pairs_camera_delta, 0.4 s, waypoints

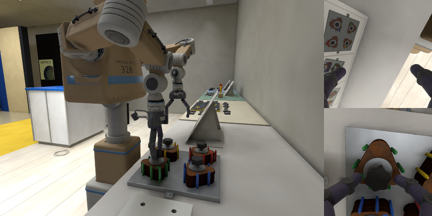R -18 152 637, 1 99 17, 24 -17 96, 49, tips 0 -33 146, 0 32 146. L 87 42 1034, 0 99 17, -99 2 -12, 102, tips 0 60 146, 0 -59 147. Base. Camera 352, 0 -99 -17

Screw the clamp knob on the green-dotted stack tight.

R: position x=+0 y=+0 z=+0 rotation rx=-0.4 ry=-51.8 rz=-9.1 grip=+1 thumb thumb_x=+0 thumb_y=-1 thumb_z=+0 index index_x=+0 index_y=+1 index_z=+0 | L: position x=+0 y=+0 z=+0 thumb thumb_x=+0 thumb_y=+0 thumb_z=+0 index index_x=+0 index_y=-1 index_z=+0 | base forward=+0 left=+0 turn_left=+0.0
